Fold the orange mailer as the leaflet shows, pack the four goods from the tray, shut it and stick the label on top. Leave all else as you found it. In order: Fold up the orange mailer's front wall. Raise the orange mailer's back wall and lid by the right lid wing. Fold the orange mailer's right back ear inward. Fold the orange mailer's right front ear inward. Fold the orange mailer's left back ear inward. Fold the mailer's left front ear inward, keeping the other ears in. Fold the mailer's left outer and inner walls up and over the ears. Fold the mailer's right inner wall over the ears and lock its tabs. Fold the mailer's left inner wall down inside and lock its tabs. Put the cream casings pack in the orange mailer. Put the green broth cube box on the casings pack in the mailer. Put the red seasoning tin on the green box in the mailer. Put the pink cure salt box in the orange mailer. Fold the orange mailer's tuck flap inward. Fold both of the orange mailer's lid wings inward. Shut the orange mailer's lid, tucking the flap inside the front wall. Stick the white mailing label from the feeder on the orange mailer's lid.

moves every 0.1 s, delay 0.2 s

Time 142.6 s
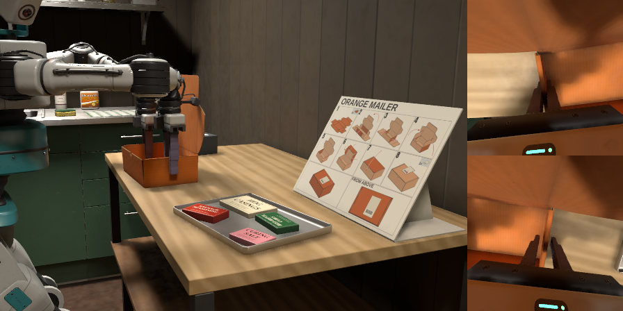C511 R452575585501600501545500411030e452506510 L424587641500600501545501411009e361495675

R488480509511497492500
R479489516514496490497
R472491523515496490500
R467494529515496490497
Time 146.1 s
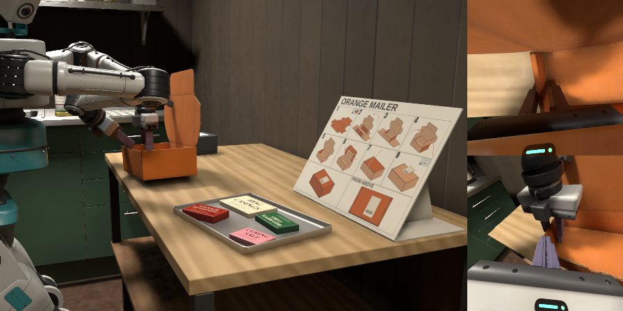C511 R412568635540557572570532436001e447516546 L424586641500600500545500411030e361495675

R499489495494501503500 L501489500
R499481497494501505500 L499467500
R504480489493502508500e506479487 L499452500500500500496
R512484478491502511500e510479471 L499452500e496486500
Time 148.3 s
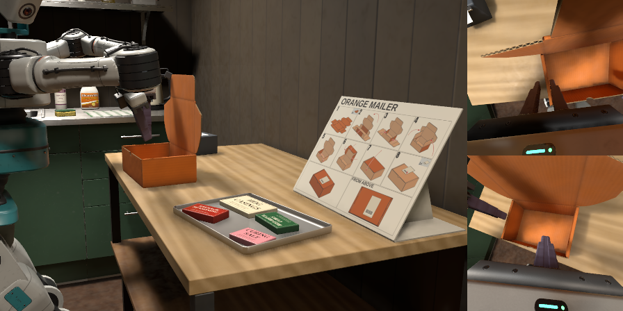C511 R436557589519588544547531417000e447505489 L421561646504600499536497407026e351484680

R523507451497514502535 L487487523498517496500
R524506451496514502537 L488487521498517495490
R524506451496515502500 L490486518498517495500e474501511
R523507452496517501519 L492486515499516495500
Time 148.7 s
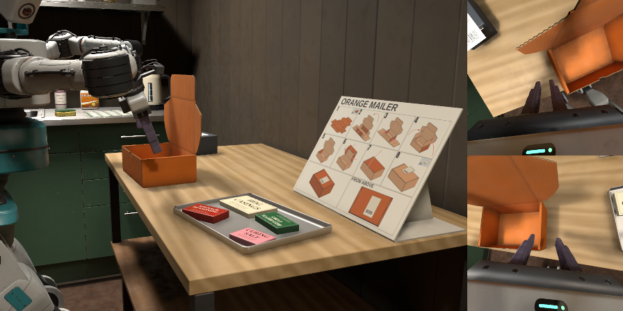C511 R446560568525590535528528408076e436507470 L415555656512599493510492401013e337486688

R522508454496518502500 L495485509499516495500
R522507458495518502500 L498484506498517495500
R522507464495518502500 L502483504498517495500
R522507469495518502500 L505482504498517495503
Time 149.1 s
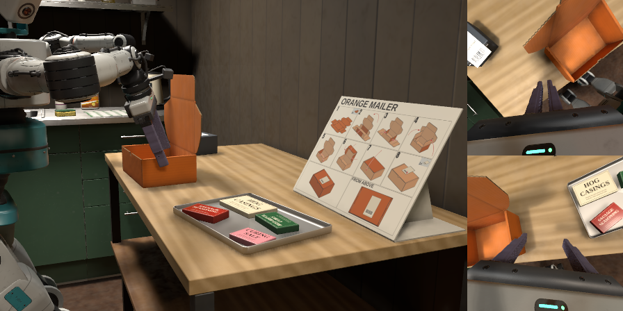C511 R455563548530593523502524403095e425508458 L413548661517598487484490402013e329487691

R524507472495519502500 L509480505498517495500
R526506475496519501500 L512478506498516495505
R529506478496518501500 L514478507498516495500
R531507480496518502500 L516478507498517494507
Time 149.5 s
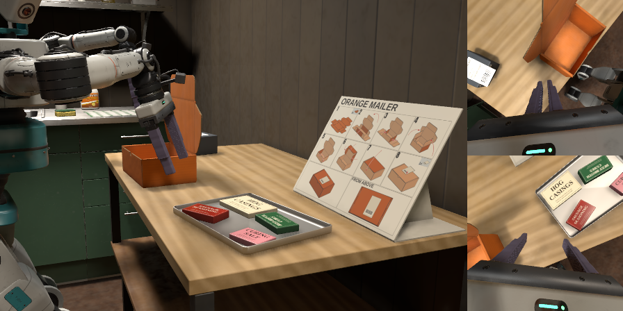C511 R466566536532594508474517405095e424508458 L416539663521596479459489410014e329487691

R533507484496518502500 L517480508498517494500e513498495
R534507486495518501500e518498517 L517483509498517494503e516498494
R535506489495518501500 L516487508498517494500e517498493
R537505492496518501500 L516492507499516494500e518501493
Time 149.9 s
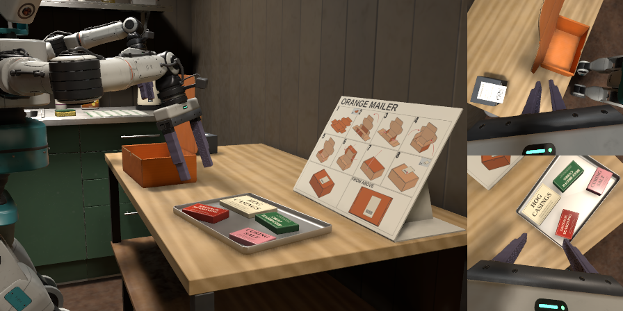C511 R480569528529596494449510415095e430509463 L423531666522593470436491424024e336487689

R537507494496518502500 L516497505499516495500
R537507497496518501500 L515502501498517495500
R536507501496518501500 L517508496498517494500
R533506503496516501500 L516512494499515494503
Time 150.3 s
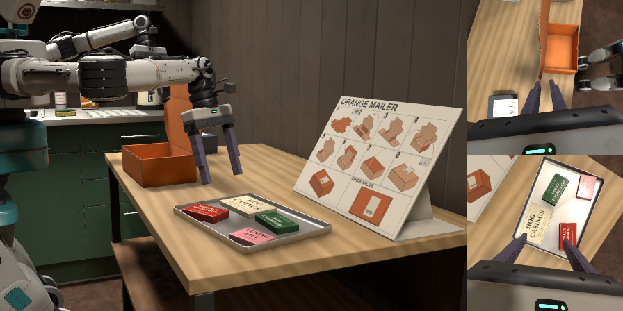C511 R496571525522596481427503432095e440509475 L430529668521590462418494443024e344489685

R522504503498510500500 L511508495499509496500
R509501501
R502499500
R500499501500500499500
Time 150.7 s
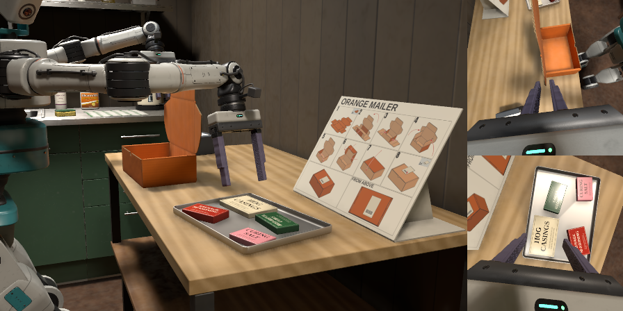C511 R506573526517595474417500445095e446510486 L435532666519588457410498456027e350492683

hold
hold
hold
hold
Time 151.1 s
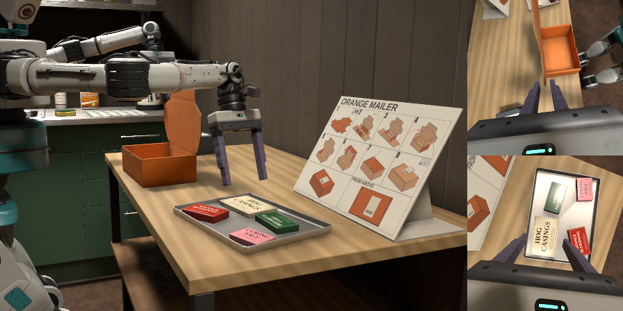C511 R506573526517595474417500445095e446510486 L434532666520588457411498455027e349491683

R504522493
R507541488e499509498
R505539490
R502523497500499500500
R500511501
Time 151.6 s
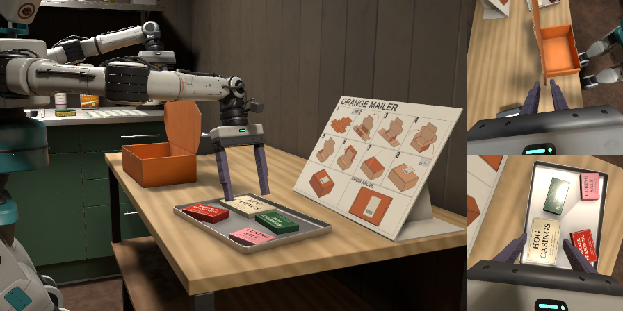C511 R508585523517595474417500445095e446512485 L435532666520588457411498455027e349491683

hold
hold
R500501499500500500480
hold
hold
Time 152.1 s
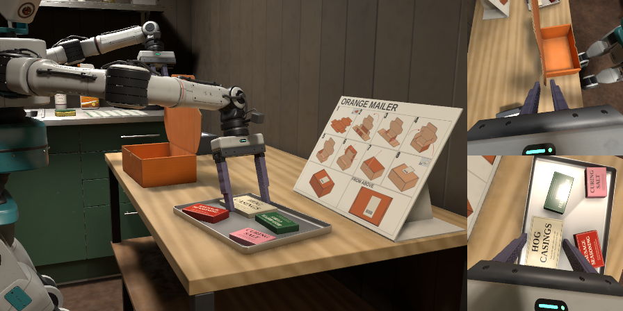C511 R508588523518595474417500444095e446514486 L434532666520588457411498455027e349491683

hold
hold
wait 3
R499481500500498500500
R497463501500494500500
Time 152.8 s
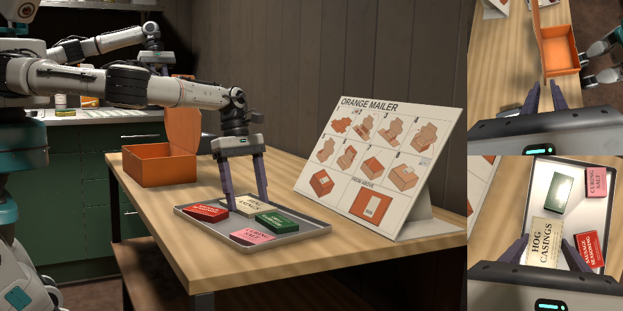C511 R508588523518595474417500444084e446514486 L434532666520588457411498455027e349491683

R492462505501488500500
R484473507500484500500
R476480512500482500500
R469482516500481501500
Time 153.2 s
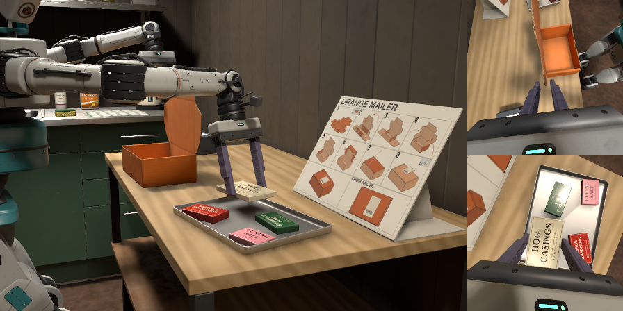C511 R505576524521595477425501434084e443510480 L434532666520588457411498455027e349491683

R463484520500481501500
R459486524500481501500
R457489527499481501500e497495497
R457491530500481501500e501495503
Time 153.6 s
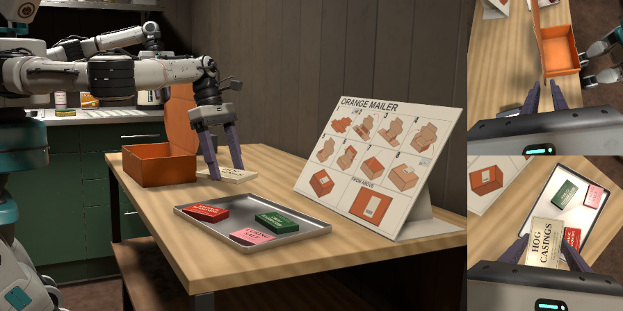C511 R491568531527595484447501415084e439508474 L435532666520588457411498455027e349491683

R459493533500481501500e505497508
R463495536500481501500e508497512 L500500500
R468497539500481501500e512497520
R473499542500481501500e514498525
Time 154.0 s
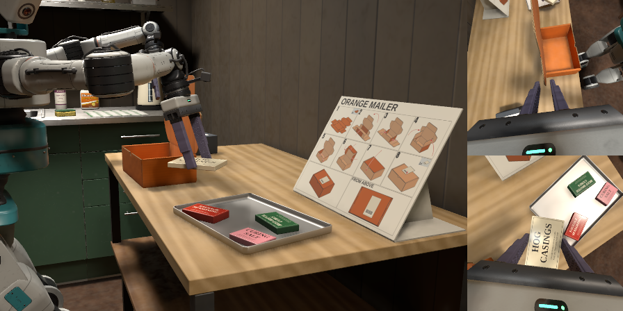C511 R473564545531595492474500403084e441506477 L434532666520588457411498455027e349491683

R476500546500482500500e516498531
R476500549501482500500e515496537
R476500550501483500500
R477500550500484501500
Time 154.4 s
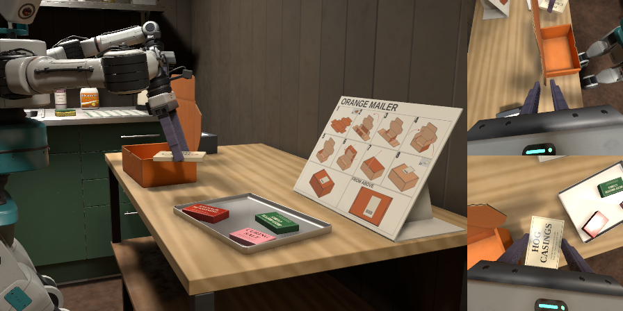C511 R461564564532595500502500400084e448505491 L435532666520588457411498455027e349492683

R477501550500484501500
R476501550501484500500
R476501550501484500500
R476502550501484500500e501499544
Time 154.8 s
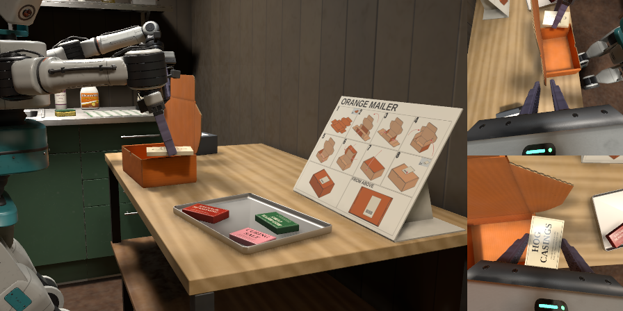C511 R451564585530595507526499403084e452505511 L435532666520588457411498455027e350492683

R476506549501489500500e497499548
R477512548501495500500e494502549
R479520544
R480529540
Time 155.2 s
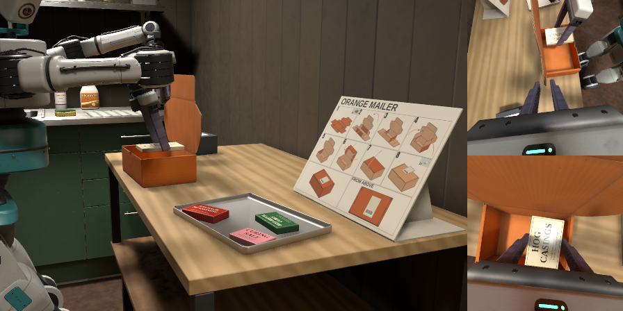C511 R440566607528595513544500410084e451505532 L434532666520588457411498455027e349492683

R485538530
R491543519
R496534509
R499521503
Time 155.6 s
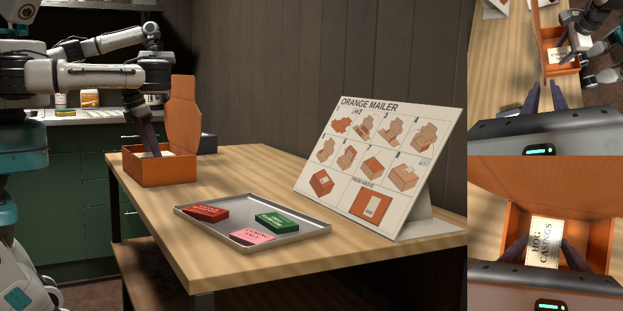C511 R433580623528595513544500410084e447514547 L434532666520588457411498455027e349492683

R500509500
R500502499500500500500
hold
hold
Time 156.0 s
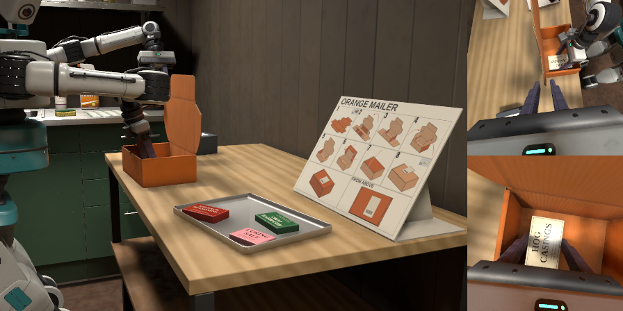C511 R432588624528595514544500410084e446517548 L435532666520588457411498455027e349492683

hold
R501500500
R501500500500500500513
R500500500
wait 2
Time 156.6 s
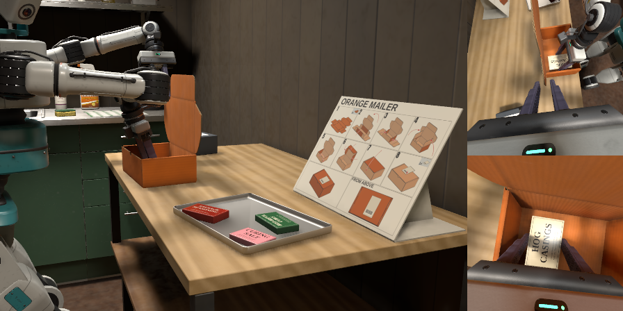C511 R432588624528595514545500410086e446517547 L435532666520588457411498455027e349492683

R501489498e502491497
R503468493e504480493
R507455485e507475485
R512457475
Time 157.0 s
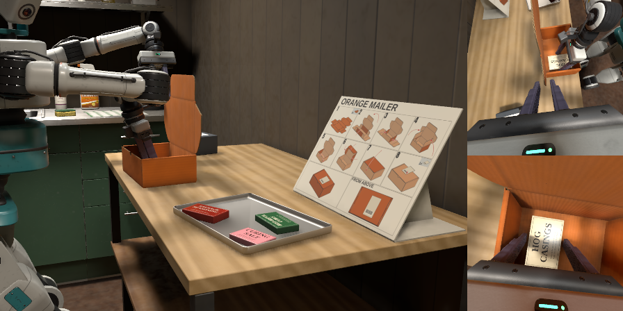C511 R433585623528595514544500410097e447513546 L435532666520588457411498455027e349491683

R517466466
R521475459
R522485455499500500503
R523493453e504496448
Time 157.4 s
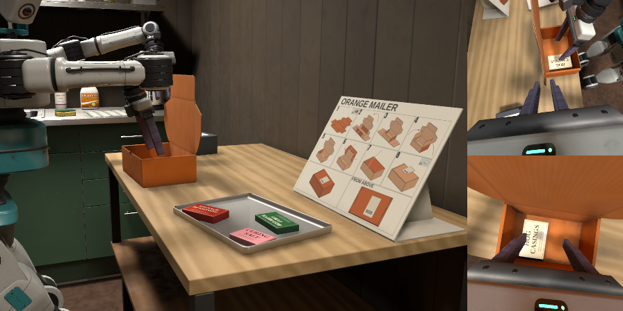C511 R438567611528595515545501411097e452506531 L435532666520588457411498455027e349491683

R523497452499500500507e500497446
R523499451
R523499451500501500504
R523500452
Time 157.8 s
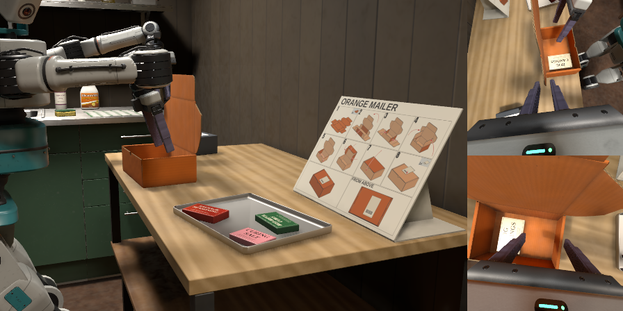C511 R448564591528595514545500411104e452505506 L434532666520588457411498455027e349491683

R523500452499501500503
R523500452
R523499452499500500504
R523500452
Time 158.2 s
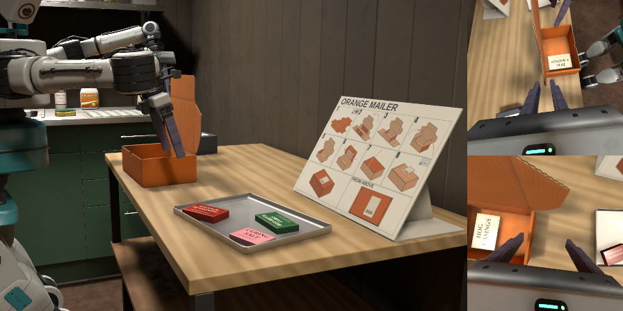C511 R458564569528595514544500410111e444507483 L434532666520588457411498455027e349491683

R524501452
R526501453500501500500
R527501454
R529503456499501500500
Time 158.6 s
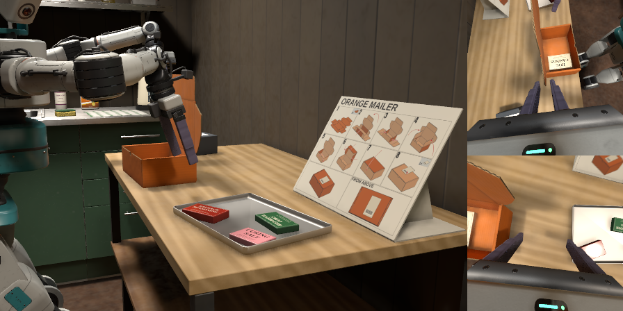C511 R469564549528595514544500410115e431508464 L434532666520588457411498455027e349491683

R531504457
R533504458
R535505460
R536506461
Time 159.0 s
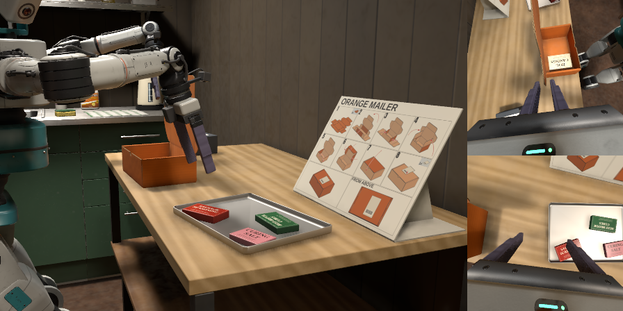C511 R482565529527595514544500410115e422508456 L434532666520588457411498455027e349491683

R537507462500501499500
R537508463
R538508464
R539508465
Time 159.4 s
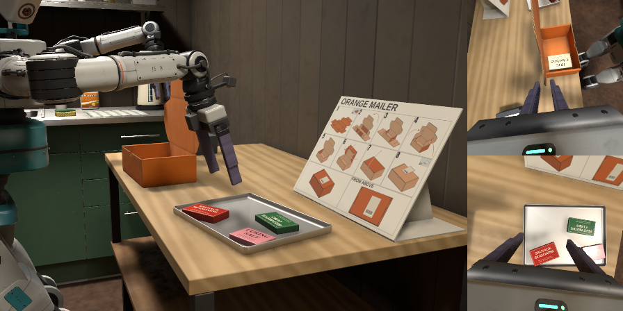C511 R498568512528595514543501410115e421509455 L434532666520588457411498455027e349491683

R539508467
R538509469499501499500e517500514
R530507476e515499513 Le500498500
R516504487
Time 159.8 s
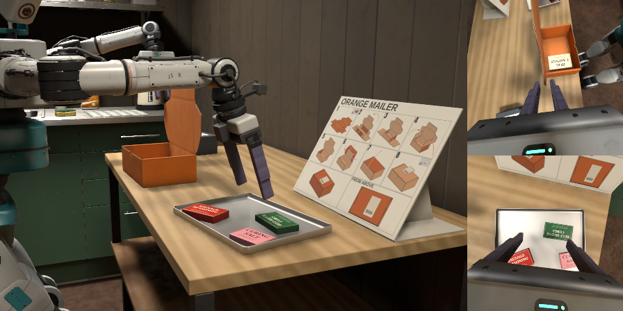C511 R514572497528595514543501410115e427509460 L434532666520588457411498455027e349491683

R506500496
R502499500
hold
hold
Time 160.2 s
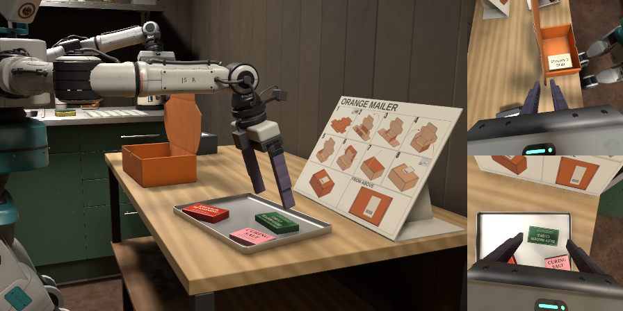C511 R521573492528595513543500410115e429509462 L434532666520588457411498455027e349491683

hold
R504522505500502500500
R507541508500503500500
R506538506
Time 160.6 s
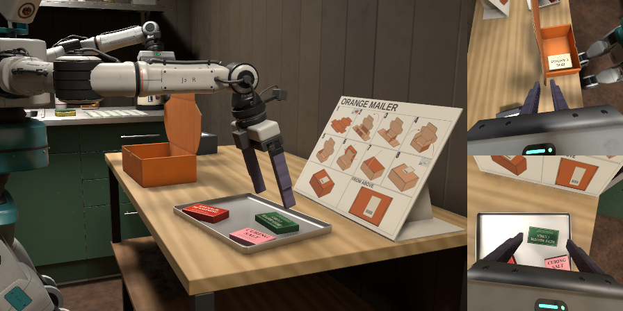C511 R521574492529595513542500409115e430510463 L434532666520588457411498455027e349491683

R502523502
R500510501
R500503500
hold
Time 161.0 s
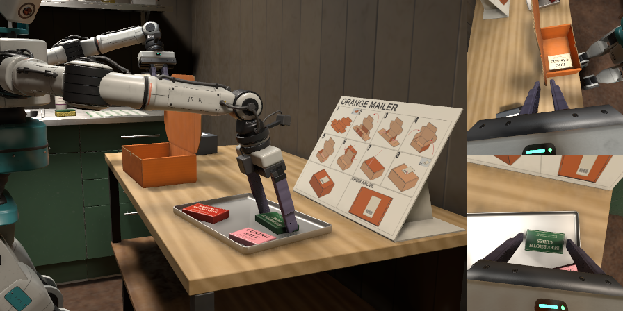C511 R523588494529595512540500408115e432512465 L434532666520588457411498455027e349491683

R500501500500500500476
hold
hold
hold
hold
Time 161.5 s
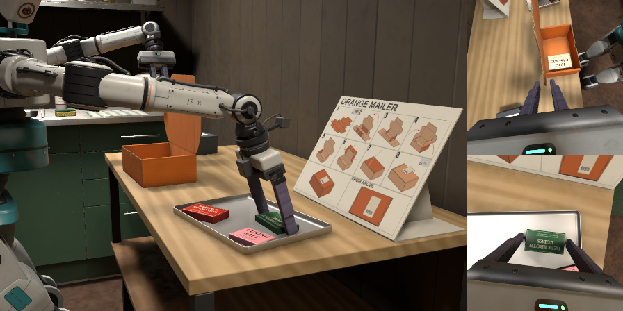C511 R523588494529595513540500408100e432512465 L434532666520588457411498455027e349491683

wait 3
R498478501
R493458505
R480457516
R468470527500499500500
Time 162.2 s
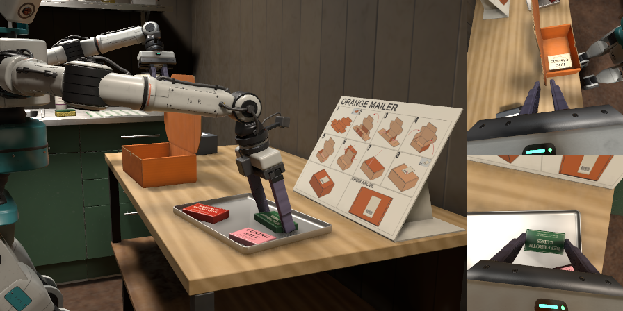C511 R522582495529595512540500408099e431511464 L435532666520588457411498455027e349491683

R462481533
R460486535
R459489537501499501500
R459491538
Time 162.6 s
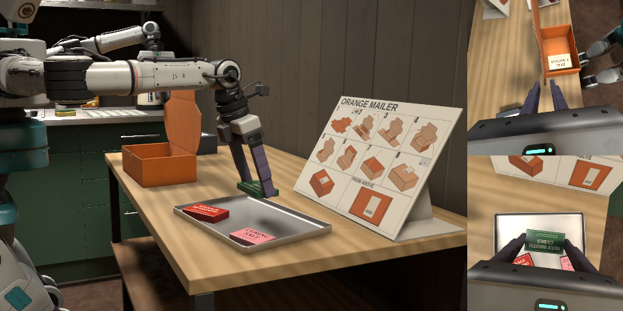C511 R508570506529595512541499409099e424509458 L434532666520588457411498455027e349491683

R460493538
R461494539500499501500
R461495541
R462496542
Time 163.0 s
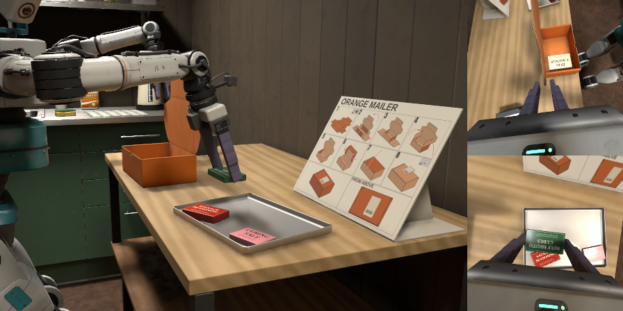C511 R491566522530595513541499409099e423508457 L434532666520588457411498455027e349491683

R463496543501499501500e516497515 Le500501500
R465497543
R469497545
R471500547500499501500
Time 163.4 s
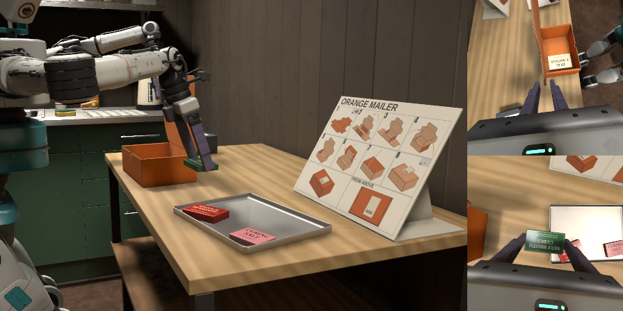C511 R475564541529595513542499409099e430508463 L434532666520588457411498455027e349491683

R473500549
R475500550e528493543
R476500550501499500500e525492548
R477500550e522495552
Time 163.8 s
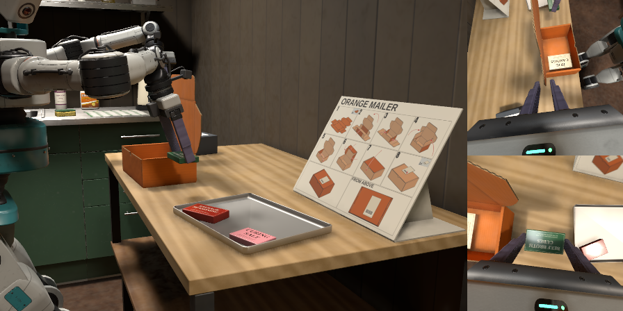C511 R462564561528595513543499410099e443506480 L435532666520588457411498455027e349491683

R476500550500499501500
R477501550
R477502550501499500500
R476501550
